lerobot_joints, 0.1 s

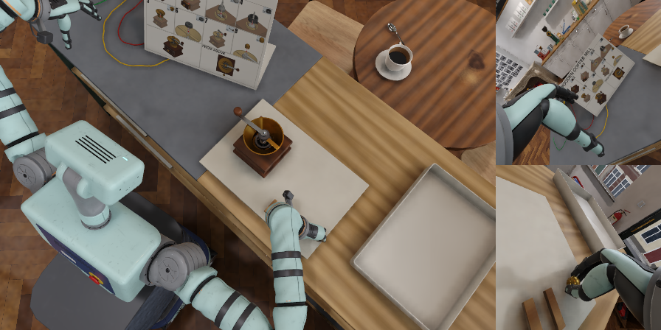R joints 133 123 -112 136 -157 122 -114, 405 -467 25, 0 0 -100, 31 -95 0, 14, tips 13 25 104, 18 51 105, 3 52 105. L joints 152 83 -69 95 160 -143 105, 445 246 371, 0 0 -100, -100 0 0, 81, tips 13 10 103, 18 -89 104, 3 -90 105. Torso joints 104. Base. Camera 199 -383 1073, 25 17 -95, 56 -83 0
{"right_j1.pos": 133.3, "right_j2.pos": 122.7, "right_j3.pos": -111.8, "right_j4.pos": 135.7, "right_j5.pos": -156.9, "right_j6.pos": 121.7, "right_j7.pos": -114.5, "right_grip.pos": 18, "right_thumb_x.pos": 13.2, "right_thumb_y.pos": 24.8, "right_thumb_z.pos": 104.5, "right_index_x.pos": 17.9, "right_index_y.pos": 51.4, "right_index_z.pos": 104.9, "right_middle_x.pos": 3.5, "right_middle_y.pos": 52.2, "right_middle_z.pos": 105.3, "left_j1.pos": 152.3, "left_j2.pos": 82.6, "left_j3.pos": -68.6, "left_j4.pos": 94.7, "left_j5.pos": 159.8, "left_j6.pos": -143.3, "left_j7.pos": 105.1, "left_grip.pos": 100, "left_thumb_x.pos": 12.7, "left_thumb_y.pos": 10.3, "left_thumb_z.pos": 103.3, "left_index_x.pos": 17.8, "left_index_y.pos": -89.0, "left_index_z.pos": 104.3, "left_middle_x.pos": 3.4, "left_middle_y.pos": -89.5, "left_middle_z.pos": 105.2, "t1.pos": 104.4, "forward.pos": 0.0, "left.pos": 0.0, "turn_left.pos": 0.0}

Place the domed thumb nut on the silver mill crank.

{"right_j1.pos": 133.6, "right_j2.pos": 121.1, "right_j3.pos": -108.5, "right_j4.pos": 135.3, "right_j5.pos": -156.1, "right_j6.pos": 125.3, "right_j7.pos": -116.9, "right_grip.pos": 1, "right_thumb_x.pos": 13.2, "right_thumb_y.pos": 33.6, "right_thumb_z.pos": 102.3, "right_index_x.pos": 17.0, "right_index_y.pos": 46.5, "right_index_z.pos": 103.8, "right_middle_x.pos": 3.6, "right_middle_y.pos": 47.4, "right_middle_z.pos": 104.1, "left_j1.pos": 152.3, "left_j2.pos": 82.6, "left_j3.pos": -68.6, "left_j4.pos": 94.7, "left_j5.pos": 159.8, "left_j6.pos": -143.3, "left_j7.pos": 105.1, "left_grip.pos": 100, "left_thumb_x.pos": 12.7, "left_thumb_y.pos": 10.3, "left_thumb_z.pos": 103.3, "left_index_x.pos": 17.8, "left_index_y.pos": -89.0, "left_index_z.pos": 104.3, "left_middle_x.pos": 3.4, "left_middle_y.pos": -89.5, "left_middle_z.pos": 105.3, "t1.pos": 104.4, "forward.pos": 0.0, "left.pos": -0.1, "turn_left.pos": 0.0}
